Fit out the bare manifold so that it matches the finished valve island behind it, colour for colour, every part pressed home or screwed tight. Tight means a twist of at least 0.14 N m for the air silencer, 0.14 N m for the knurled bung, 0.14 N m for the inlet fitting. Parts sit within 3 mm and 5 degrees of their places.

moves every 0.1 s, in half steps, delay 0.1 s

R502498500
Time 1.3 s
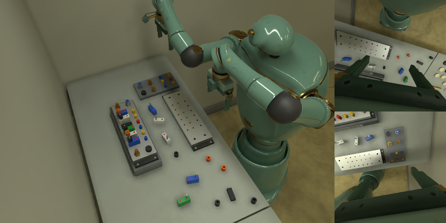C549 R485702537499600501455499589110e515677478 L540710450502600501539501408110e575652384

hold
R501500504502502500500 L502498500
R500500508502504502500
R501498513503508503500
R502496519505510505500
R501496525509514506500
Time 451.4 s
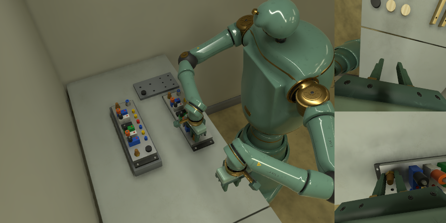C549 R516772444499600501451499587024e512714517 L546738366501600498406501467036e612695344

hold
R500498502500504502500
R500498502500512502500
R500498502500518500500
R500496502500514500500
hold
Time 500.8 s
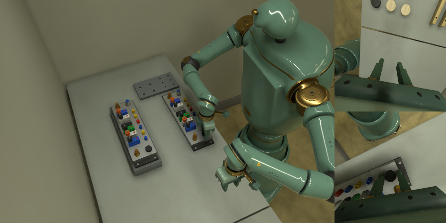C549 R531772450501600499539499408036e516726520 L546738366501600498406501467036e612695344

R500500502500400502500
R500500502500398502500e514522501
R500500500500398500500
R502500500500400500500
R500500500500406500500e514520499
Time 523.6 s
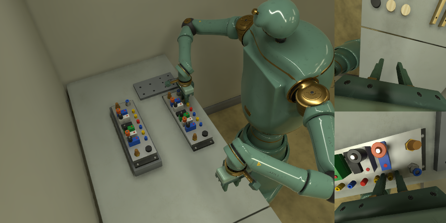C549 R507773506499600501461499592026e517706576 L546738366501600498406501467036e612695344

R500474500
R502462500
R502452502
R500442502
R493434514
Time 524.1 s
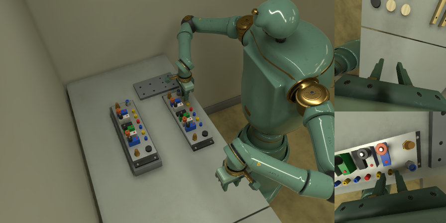C549 R507764506499600501461499592026e517700577 L546738366501600498406501467036e612695344

R489428528
R478434547
R467440561
R463448573
R463452575
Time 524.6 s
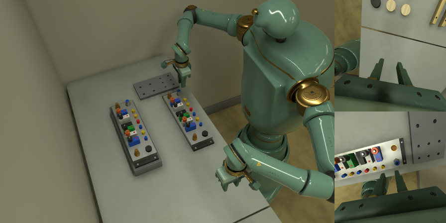C549 R501747516499600501460499592026e523691588 L546738366501600498406501467036e612695344

R465458575
R467462569
R469466561
R472472553
R478476543
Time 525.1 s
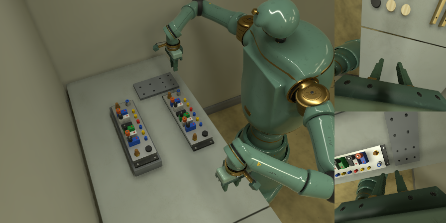C549 R492736534499600500460499592026e531687596 L546738366501600498406501467036e612695344

R483482535
R487486525
R491490516
hold
R500498502
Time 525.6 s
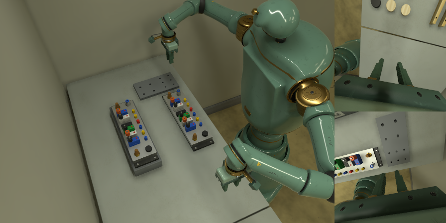C549 R489733541499600501461499592026e533686598 L546738366501600498406501467036e612695344

hold
hold
hold
hold
hold
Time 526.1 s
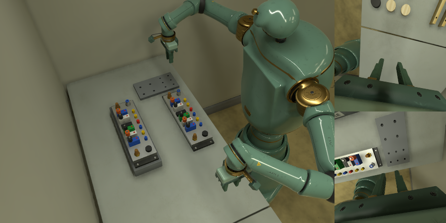C549 R489733541499600501461499592026e533686598 L546738366501600498406501467036e612695344

hold
hold
hold
hold
hold
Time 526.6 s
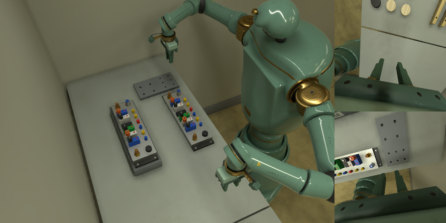C549 R489733541499600501461499592026e533686598 L546738366501600498406501467036e612695344

done
